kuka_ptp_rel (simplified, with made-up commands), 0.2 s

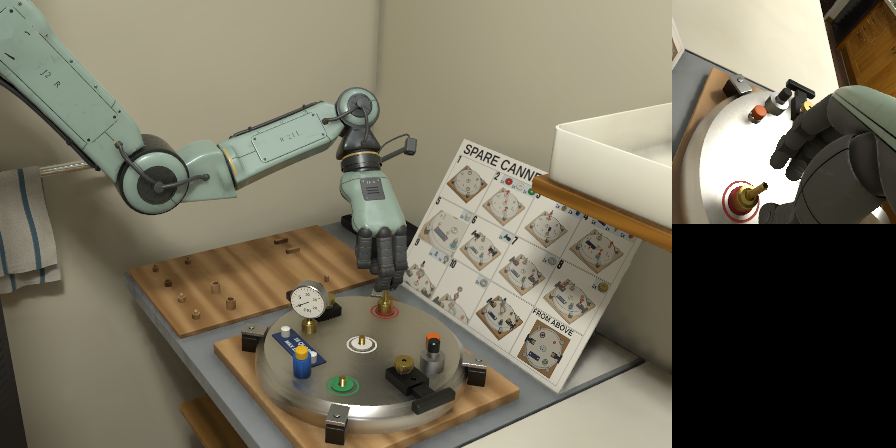R joints 55 29 76 -38 -110 90, 305 -532 130, 1 0 -100, -92 -38 -1, 33, tips 19 29 148, 30 82 150, 8 82 150, -13 49 79. Torso joints 725. Base. Camera -766 -605 696, 90 13 -41, 15 -99 3

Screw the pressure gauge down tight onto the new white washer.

PTP_REL {A1 0.34, A2 -4.21, A3 10.57, A4 -0.24, A5 2.04, A6 -13.24}
GRIP(33.4)
